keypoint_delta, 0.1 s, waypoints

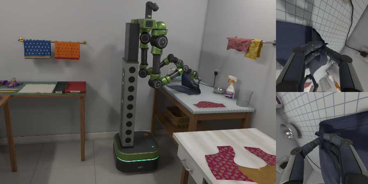R 638 534 2092, 45 88 16, -88 47 -8, 1, tips 0 -9 143, 12 8 145, -12 9 144. L 534 469 2341, 45 88 15, 79 -47 40, 0, tips 0 6 142, 12 -7 144, -12 -7 144. Base. Camera 1478, 2 30 96, 100 -6 0

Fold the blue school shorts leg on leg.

R491502498498502500506498500t500524486i500481491m500481491 L486505495498500500498500500t500479487i500517491m500517491 B500501500
